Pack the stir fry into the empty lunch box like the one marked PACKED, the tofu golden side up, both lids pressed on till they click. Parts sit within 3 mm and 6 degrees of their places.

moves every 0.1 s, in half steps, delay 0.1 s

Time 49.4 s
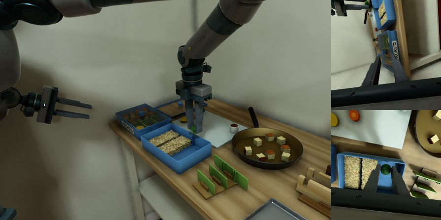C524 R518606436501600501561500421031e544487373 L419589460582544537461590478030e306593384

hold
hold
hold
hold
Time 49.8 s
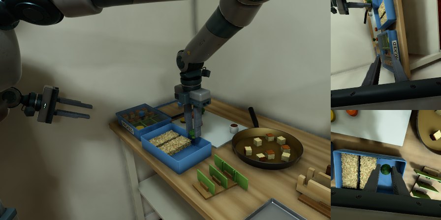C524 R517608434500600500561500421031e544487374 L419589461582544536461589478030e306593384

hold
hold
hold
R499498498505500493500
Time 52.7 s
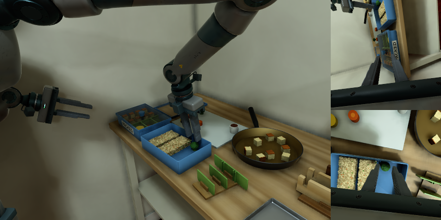C524 R517610435516598512561500420036e544489375 L419589461582544537461590478030e306593384

R517446587495482504500
R525484617493476508500
R529512635493472508500
R531522638493472508500e496558602
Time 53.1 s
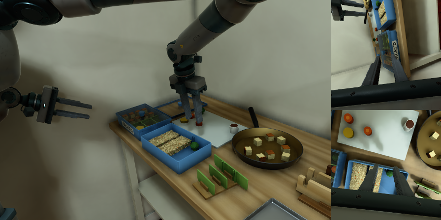C524 R520600448512599511568500427043e544488377 L419589460582544537461590478030e306593384

R529524639492472506500
R529522639492470506500
R529524639492470506500
R530526636494472505500
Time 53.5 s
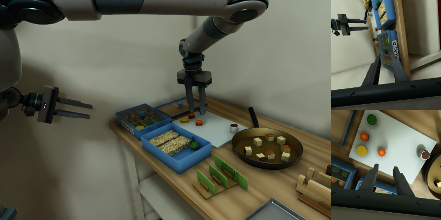C524 R526604473506600507580500439043e542499396 L419589461582545537461589478030e306593384

R531526634493472503500
R530524627493474503500
R525520608494476501500
R518514580496482500500
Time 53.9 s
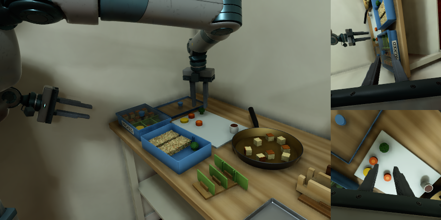C524 R532609498500600502589501454043e535508418 L419589461582545537461589478030e306593383

R510508544
R505502515
hold
hold
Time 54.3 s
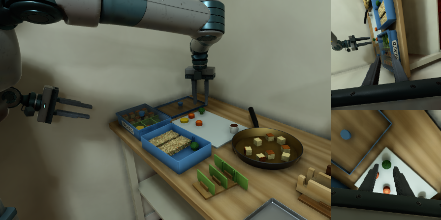C524 R534611508499600499592500461043e529512429 L419589461582544537461589478030e306593383

R499498498
hold
hold
R499518498
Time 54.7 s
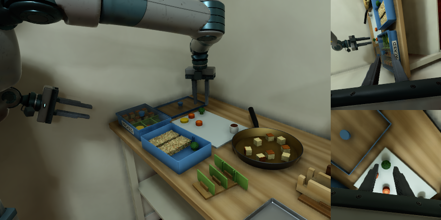C524 R534611508500600500592500461043e529512429 L419589461582544537461589478030e306593383

R499538498e486516518
R499552498
R500548500
R499532498
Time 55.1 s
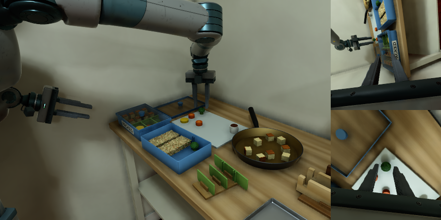C524 R535617509500600500592500461043e528514431 L419589461582544537461589478030e306593383

hold
hold
hold
hold
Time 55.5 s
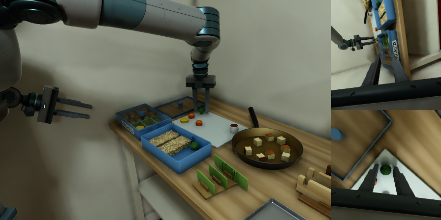C524 R535621509500600500592500461043e526516432 L419589461582544537461589478030e306593383

R497498499500500500497
hold
R497496499500500500497
hold
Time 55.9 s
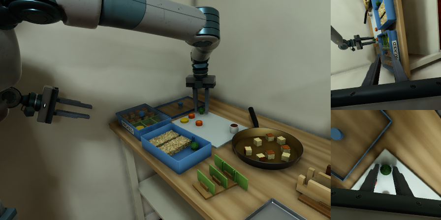C524 R535621509500600500592500461040e526517432 L419589461582544536461589478030e306593383

R498496496500500500497
hold
R498498496500500500497
hold
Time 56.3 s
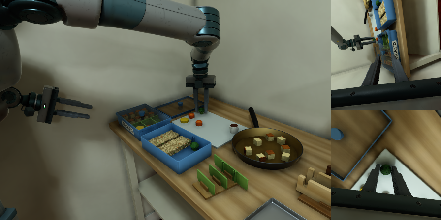C524 R535621509500600500592500461034e526516432 L419589461582544537461589478030e306593383

R497496499500500500497
hold
R497496499500500500497
R499496498502500499497
R499498498502500499497
hold
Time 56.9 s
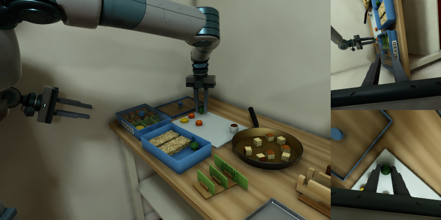C524 R535621509500600500592500461030e526516432 L419589461582544537461589478030e306593383

R496498497500500500497
hold
hold
R497476495500498500500
R495458485500494500500
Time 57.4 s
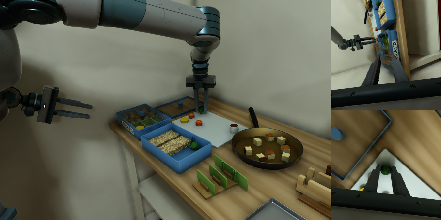C524 R535621509500600500592500461030e526516432 L419589461582544537461589478030e306593383

R491450453500484500500
R485456418500472500500
R482468389500460500500
R480474374500456500500
